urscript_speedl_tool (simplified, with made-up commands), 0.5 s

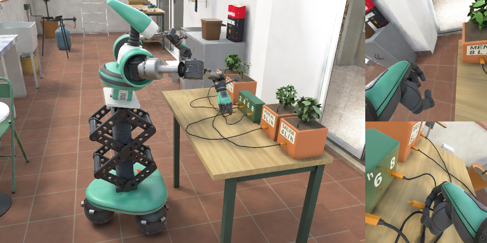R 272 727 1678, 19 98 2, 11 0 -99, 0, tips 16 37 106, 19 53 108, 7 46 62, -10 43 56, -22 42 51. L 37 565 2246, 15 98 -14, -64 -1 -77, 12, tips 18 -28 107, 17 -66 108, 7 -43 75, -10 -40 66, -21 -39 59. Base. Camera 758, 1 42 91, 100 -1 0

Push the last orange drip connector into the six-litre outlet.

right: speedl(in_tool([0.044, -0.003, 0.005, -0.01, 0.00, 0.05]), a=5)
right: rq_move(255)
right: set_thumb([-0.001, -0.005, 0.003])
right: set_index([-0.001, 0.003, 0.003])
right: set_middle([0.000, 0.000, 0.000])
right: set_ring([0.000, 0.000, 0.000])
right: set_little([-0.001, 0.000, 0.000])
left: speedl(in_tool([0.000, 0.000, 0.000, 0.00, 0.00, 0.00]), a=5)
left: rq_move(223)
left: set_thumb([0.000, 0.000, 0.000])
left: set_index([0.000, 0.000, 0.000])
left: set_middle([0.000, 0.000, 0.000])
left: set_ring([0.000, 0.000, 0.000])
left: set_little([0.000, 0.000, 0.000])
set_base([0.000, 0.000, 0.000])
